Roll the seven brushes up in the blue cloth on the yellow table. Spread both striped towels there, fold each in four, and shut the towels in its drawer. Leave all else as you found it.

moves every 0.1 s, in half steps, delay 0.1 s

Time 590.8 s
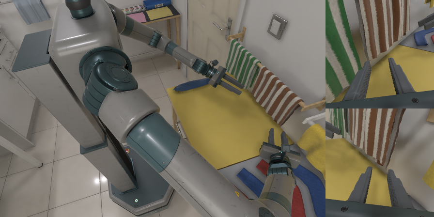C550 R615686359541531586590500457036e534613259 L594686426581531450448500415042e473644509

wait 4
R498496501 L497498503
L496498505
hold
hold
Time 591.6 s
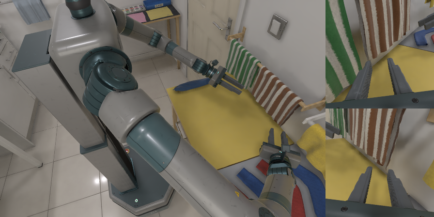C550 R615686359541531586590500457036e534613259 L594686426581531450448500415036e473644509

hold
hold
R501496511 L507498498
R506496521 L518500495
R514494536 L531500493
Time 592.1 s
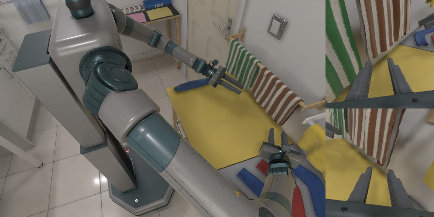C550 R615686359541531586590500457036e534613259 L594686426581531450448500415036e473644510

R518494543 L542502492
R521494548 L547502491
R523494549 L547502489
R520494544 L544502492
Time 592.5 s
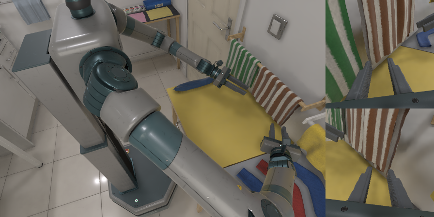C550 R618686366540531586590500457036e537614263 L601687425581531450447500415036e478643506

R516494538 L538500493
R509496526
L511498497
R500496506
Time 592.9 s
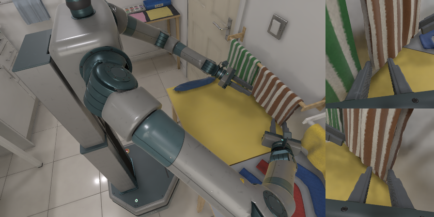C550 R620685371540531586590500457036e540615267 L607687423581531450447500415036e484642503

hold
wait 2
R497498503 L495498496
R496498507 L494498492
R493498508 L491498487
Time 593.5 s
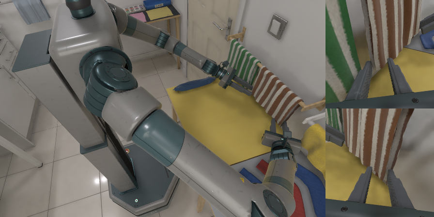C550 R621685372541531586590500457036e540615268 L607687423581531450448500415036e484642502

R495500511 L492498485
R497502511 L498500487
R501502517 L506502487
R503504518 L512504489
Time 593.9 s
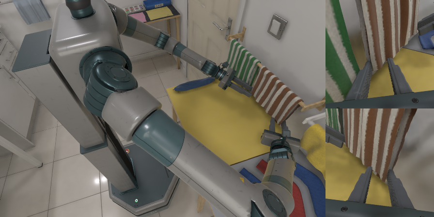C550 R620685373541531586590500457036e540616268 L606688421581531450448500415036e484643501

R504504520 L514504489
R504504520 L514504489
R504504520 L513504491
L509502492
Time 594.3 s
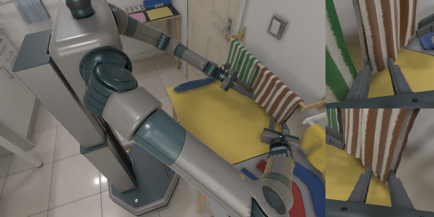C550 R621687376541531586590500457036e541617271 L609689419581531450448500415036e486643499

hold
R499498504
hold
hold
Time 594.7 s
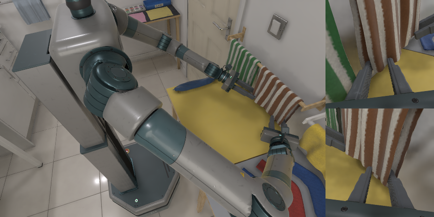C550 R622687377541531586590500457036e542618272 L610689418581531450448500415036e487644497

hold
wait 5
R500498500500500500494 L499498502500500500490
R502498501500500500486 L501498504500500500490
L501498504500500500490
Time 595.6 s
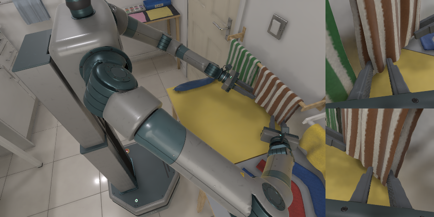C550 R622687377541531586590500457021e542618272 L610689418581532450448500415026e487644497

R502496501500500500493 L501498504500500500490
R502496501 L501498504500500500490
R502496501500500500494 L501498504500500500492
R502498501 L501498504
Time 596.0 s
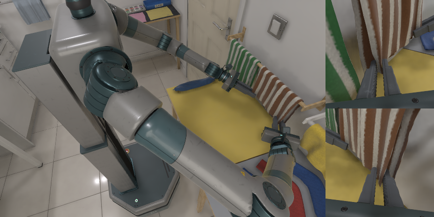C550 R623687377541531586590500457007e542618273 L611689419581532450448500415007e488643497

R502498501500500500495 L501498504500500500495
R502498501 L501498504
R502498499 L501498504
L501498504
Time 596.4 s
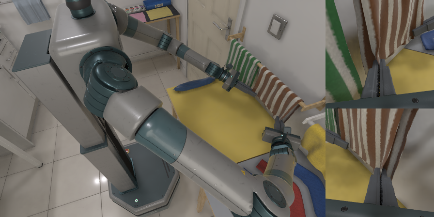C550 R624687377540531586590501457002e543618273 L611689419581532450448500415003e488643497

hold
hold
hold
hold
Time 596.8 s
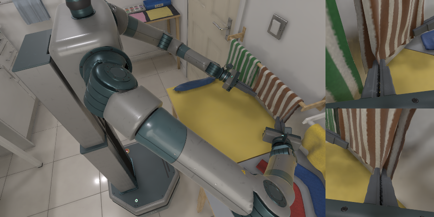C550 R624687377540531586590501457002e543618273 L612689420581532450447500415003e488642497

hold
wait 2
R487498494 L485498495
R474498488 L474498490
R462500480497502503500 L459500483499498504500
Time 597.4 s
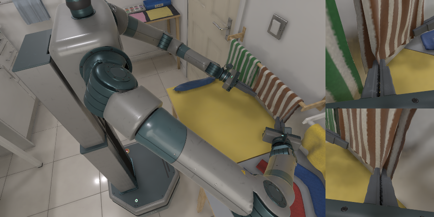C550 R623687377540531586590501457002e543618273 L611689419581532450447500415003e488642497

R453500475496504507500 L451500481498496508500
R448502472492506514500 L444500477497494516500
R442504470489508522500 L439502475495492524500
R437506466486512527500 L433504473495490530500e504478522
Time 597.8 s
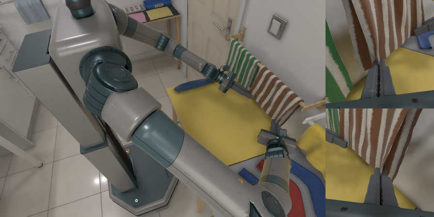C550 R617688373541535584589503455002e539616267 L604690416580535451449496414003e485644499

R429508464485512529500 L426506474495488532500e508476521
R424508462484514531500 L421506472495488536500e509476517
R420510459483514535500 L417506471495488538500e511480514
R417510458481516536500 L411508469494486540500e510482507
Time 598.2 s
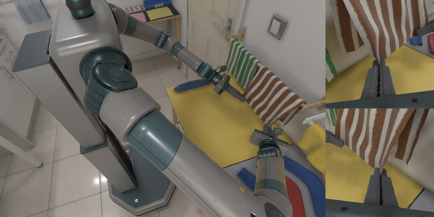C550 R606689368540547579585513449002e537610260 L593691411576547455456485411003e485642502

R413512457480516538500 L409510470496486543500e511486503
R409514456478518539500 L405512469495484544500e511490499
R405516455477518541500 L402512471495484544500e512494495
R403516454477518541500 L400512472494484546500
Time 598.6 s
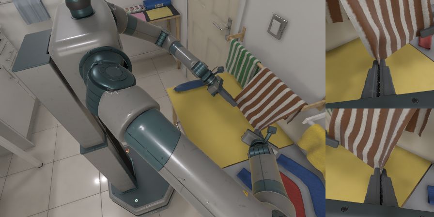C550 R593691362535562570577524441002e535601255 L580692405567561458467474409003e486640503

R401516454477520541500 L398512471494484546500
R401516455477520543500 L397514473494484548500
R401516455475520542500e509452498 L397516473496482549500
R403516456475518542500 L397516475496482547500
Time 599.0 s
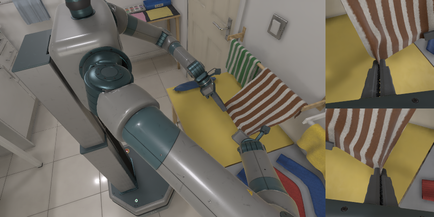C550 R578693356526575560565533431002e535592252 L565694399554574459482463409003e487641501

R403518456475518541500e504472499 L399514476496482547500e510506480
R404518457475518541500e497488495 L400514478496484547500
R406518457475520541500 L401514481497484545500
R410516458476518539500 L403514481497484545500
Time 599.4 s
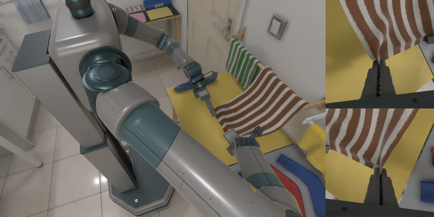C550 R563696351513586550551537422002e536588252 L550696394538583460499457410003e488642498

R412514461476518537500 L407514484497484543500
R415514462477516535500 L412512486498484541500
R421512464478516533500e495510496 L416512487499486539500
R427512465479514527500e493514496 L422510489498488533500
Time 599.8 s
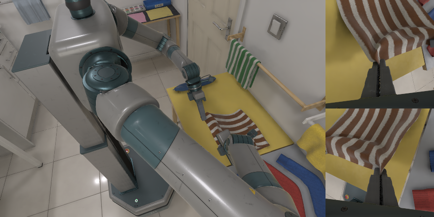C550 R550698347499591541537538415003e535588251 L536698389522588459515455412003e487645495

R431512467483512522500e492510493 L425510492501490525500
R436512468e486510490 L431510494503492518500
R442510470e483506487 L436510497
R448508472 L442508499
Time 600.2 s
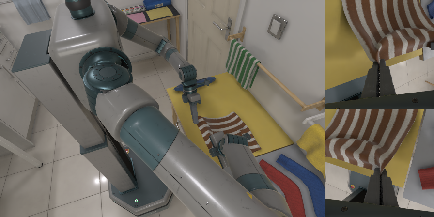C550 R539700343490593536528537412003e534590250 L526700386513590458524456414003e485648493

R458508473492502500500 L449508501
R471506479 L465506504
hold
hold
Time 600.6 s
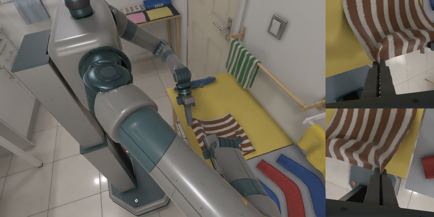C550 R532701341489593535528537411003e531591248 L518701384512590458525456414003e482651492

hold
hold
hold
R501494496 L500494506
R501486504 L504486501
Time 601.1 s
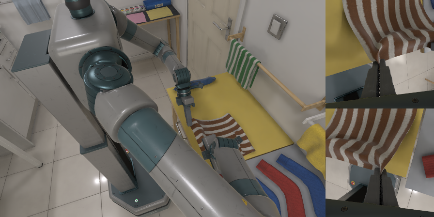C550 R532701341489593535528537411003e531591248 L518701384512590458525456414003e482651492

R506474508 L510474503504498499500
R512462508497502497500 L513464506e530478499
R519452506499500496500 L517452507501500496500
R521444506499500496500 L520444508501500496500
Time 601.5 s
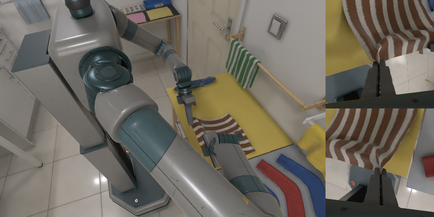C550 R533697342490594534527535410002e531590248 L520697383512590459525457413003e485650491

R525438506500500494500 L524436509502500494500
R529432507 L530430511
R535426508502500494500 L534424512502500494500
R538420512502500494500 L537420515502500494500
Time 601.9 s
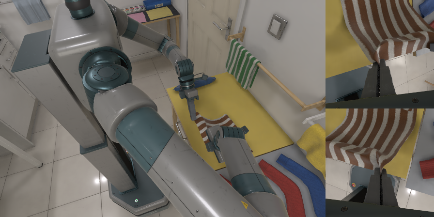C550 R537688343492594534528535411002e530586246 L524688384514590459524457413003e489646491

R542414513502500492500e497462495 L542414515502500492500
R546410514 L545410516502498492500
R550406515500502492500 L549406517500498492500
R554404516502502492500 L553404518500500492500e548436508
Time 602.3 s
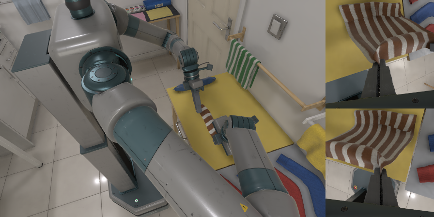C550 R543675345495593536530536411002e529581245 L530675386518590460522457413003e496639492

R557402517502500492500 L559402520500500492500e548430508
R560400516502500492500 L561400520500500492500
R564400517502500492500 L563400521500500492500
R565400520503500490500 L565400522500500492500
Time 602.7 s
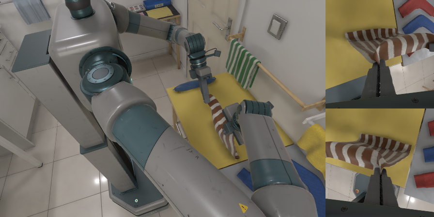C550 R552661348499593538531536412002e529576245 L539661389521589460520456413003e503630493

R567400520503500490500 L565400522503500490500
R569402521503502490500e520460518 L568400523503498490500
R569404521500502492500 L569404521501498490500
R571408521502502492500 L570406523500498492500
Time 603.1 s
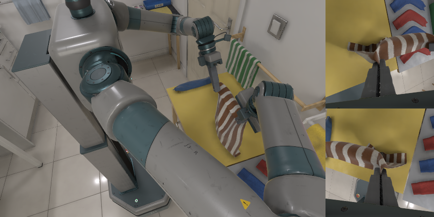C550 R563646351503592540533537413002e530571246 L550646392525588460518456412003e508619494

R569412521502500492500 L568412523500500492500
R569416521502500492500 L568416523500500492500
R567420520502500492500 L566420522500500492500
R565426520502500492500 L565424520500500492500
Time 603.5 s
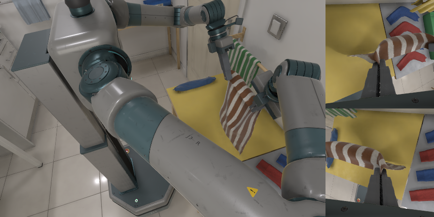C550 R575632355506591541534537413002e534565250 L562632396529587460516455412003e513607494

R563432519502500492500 L561432520500498492500
R559438518500502492500e523474528 L559436520500498492500
R556444517500502492500e522472530 L555444519
R552450516 L551448518502500494500
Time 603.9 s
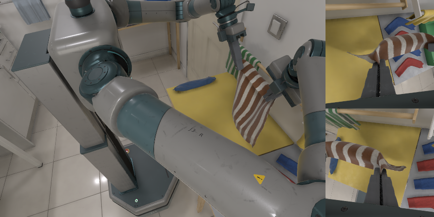C550 R583623357509590542535537414002e537562253 L570623398532586461515455412003e515602494

R548456514502500494500 L547454516502500494500
R540462512 L540462514
R529474509 L528474511
hold
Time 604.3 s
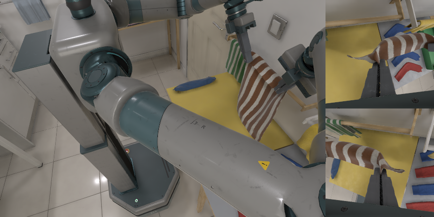C550 R590617359511590543536537414002e540559257 L578617400534586461514455412003e517597493

R505490504499502498500
hold
hold
hold
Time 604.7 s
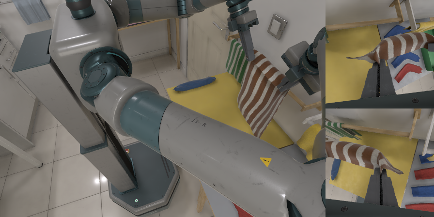C550 R592616360512590543536536414002e540558258 L579616401534586461513455412003e518596493

hold
hold
hold
hold
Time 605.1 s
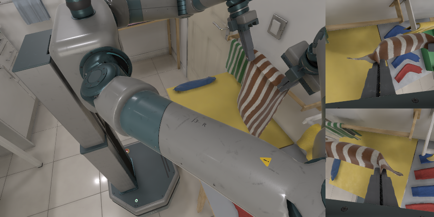C550 R592616360512590543536536414002e540558258 L579616401534586461513455412003e518596493

L498496501
hold
hold
hold
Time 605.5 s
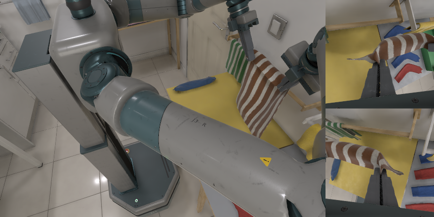C550 R592616360512590543536536414002e540558258 L579616401534586461513455412003e518596493

hold
hold
hold
hold
